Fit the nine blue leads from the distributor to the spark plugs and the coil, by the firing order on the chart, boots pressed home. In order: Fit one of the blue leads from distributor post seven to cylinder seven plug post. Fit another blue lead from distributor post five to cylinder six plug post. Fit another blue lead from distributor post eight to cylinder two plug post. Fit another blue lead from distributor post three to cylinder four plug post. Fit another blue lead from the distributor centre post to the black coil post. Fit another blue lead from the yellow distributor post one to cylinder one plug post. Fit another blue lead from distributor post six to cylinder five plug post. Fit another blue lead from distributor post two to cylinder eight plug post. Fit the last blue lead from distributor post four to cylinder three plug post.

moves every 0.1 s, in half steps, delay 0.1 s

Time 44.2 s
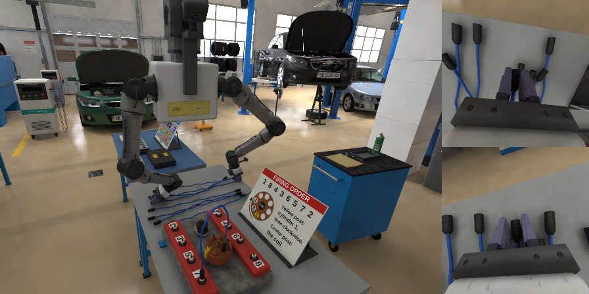C522 R403711543429564470462500592024e394634504 L534695590529595514544500410017e583599587

hold
hold
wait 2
R499496504503500491500 L499492502496500507500
R498486509507500483500 L494482508492500515500
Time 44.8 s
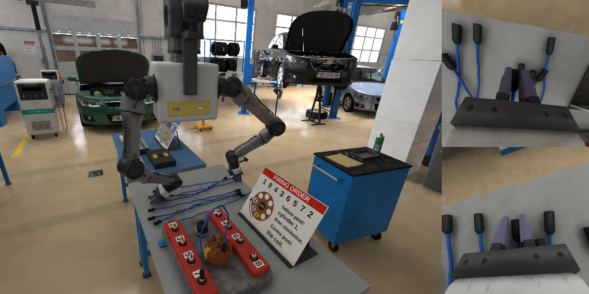C522 R403711543429564471462500592017e393634503 L534695590528595514544500410017e584598587

R496474516510500476500 L489472512488500522500
R497466520512500471500 L485468513486500529500
R498460521515500466500 L483462513483500534500
R503458518516502462500e458480458 L480458510482498537500
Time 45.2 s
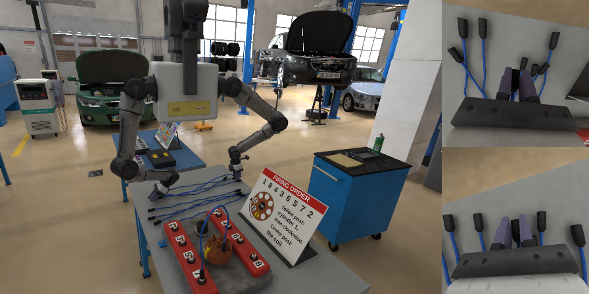C522 R402706546441576475462500592017e387632499 L532690592514599507544500410017e588591591

R521460502515506460500 L478464488483496532500
R544468479515510460500 L477474459485494527500
R567478453515516460500 L480486425489490520500
R584484437513520461500 L482494405493486512500
